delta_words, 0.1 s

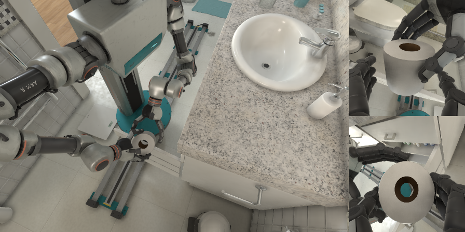R -143 775 293, 53 70 48, 14 49 -86, 96, tips 0 -58 145, 23 51 147, 0 56 147, -23 50 147. L -128 780 341, -26 67 -69, -97 -18 19, 123, tips 0 71 145, 23 -67 147, 0 -69 146, -23 -69 146. Base. Camera 1323, 0 87 49, 100 0 0

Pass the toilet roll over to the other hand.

R left 2 up 1 near 5 tipnear 2 ccw 2 tipright 2 close 15t500509501i500497500m500490501r500497500 L right 9 up 26 away 24 tipaway 0 open 2t500501500i500497499m500499500r500499500 B500500500
